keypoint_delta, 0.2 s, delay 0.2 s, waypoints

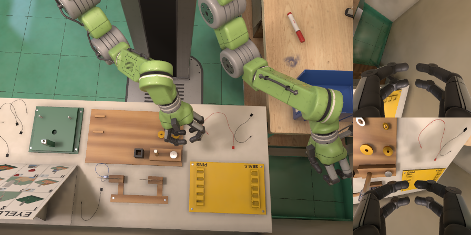R 39 839 158, 34 84 -43, 94 -30 17, 9, tips 18 -13 131, 18 12 131, -18 12 130, -18 -13 131. L 427 804 51, 38 73 -57, 20 -66 -72, 13, tips 18 14 131, 18 -14 131, -18 -14 131, -18 14 131. Base. Camera 976, 0 97 26, 100 0 0

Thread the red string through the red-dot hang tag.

R535508502502504510510497505t500501499i500500500m500500500r500500500 L499500500501500500501500500t500499500i500501500m500500500r500500500 B500500500
